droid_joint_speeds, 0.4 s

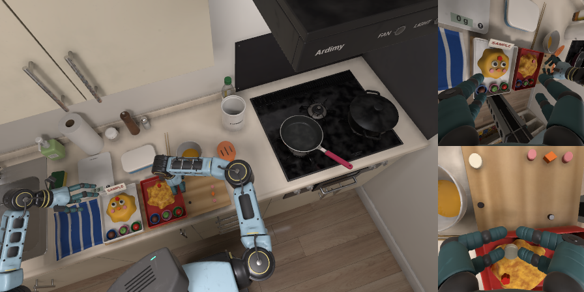R joints 92 14 -102 81 91 -87 -110, 492 -48 944, -1 -15 -99, -100 8 0, 10, tips 18 -12 107, 19 14 107, -19 17 108, -19 -17 108. L joints 87 73 -71 94 -63 88 -55, 482 297 1110, 9 -52 -85, 15 -84 53, 86, tips 19 51 131, 19 -51 131, -19 -51 131, -19 51 131. Torso joints 726. Base. Camera 60 -159 2061, 44 -9 -89, -30 -95 -5

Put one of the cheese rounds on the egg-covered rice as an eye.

[-0.05, -0.34, -0.03, -0.30, 0.05, 0.03, 0.22, 0.91, 0.000, 0.000, 0.000, 0.000, 0.000, 0.000, 0.000, 0.000, 0.000, 0.000, 0.000, 0.000, 0.05, 0.00, -0.04, 0.00, 0.01, 0.00, 0.01, 0.23, 0.000, 0.000, 0.000, 0.000, 0.000, 0.000, 0.000, 0.000, 0.000, 0.000, 0.000, 0.000, -0.003, 0.000, 0.000, 0.000]
